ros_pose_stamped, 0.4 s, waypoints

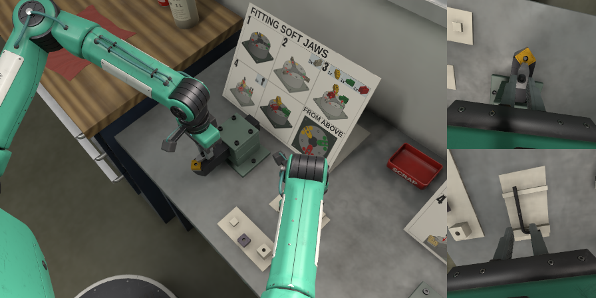R 714 -78 56, -1 0 -100, 97 24 -1, 28. L 584 170 117, -1 -1 -100, -25 97 0, 17. Base. Camera 485 -362 944, 14 52 -84, 88 -46 -13
right_pose: {position: {x: 0.7137, y: -0.0779, z: 0.0561}, orientation: {x: -0.616, y: -0.788, z: 0.003, w: 0.003}}
right_gripper: {position: 0.0277}
left_pose: {position: {x: 0.5839, y: 0.1703, z: 0.1166}, orientation: {x: 0.124, y: -0.992, z: 0.003, w: 0.004}}
left_gripper: {position: 0.0171}
base: {forward: 0.0000, left: 0.0000, turn_left: 0.000}

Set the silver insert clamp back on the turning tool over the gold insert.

right_pose: {position: {x: 0.7140, y: -0.0779, z: 0.0560}, orientation: {x: -0.616, y: -0.788, z: 0.003, w: 0.003}}
left_pose: {position: {x: 0.5837, y: 0.1688, z: 0.1120}, orientation: {x: 0.124, y: -0.992, z: 0.003, w: 0.004}}
left_gripper: {position: 0.0000}
base: {forward: 0.0000, left: 0.0001, turn_left: 0.000}
